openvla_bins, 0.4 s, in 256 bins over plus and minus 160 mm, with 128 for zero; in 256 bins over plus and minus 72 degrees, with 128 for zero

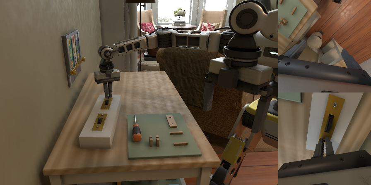R -150 13 1035, 0 93 37, -89 16 -42, 8. L 206 51 480, 0 92 39, 59 31 -74, 110. Base. Camera 483, 0 -92 -39

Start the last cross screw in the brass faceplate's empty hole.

127 128 128 130 209 160 0 128 128 128 128 128 128 255 128 128 128
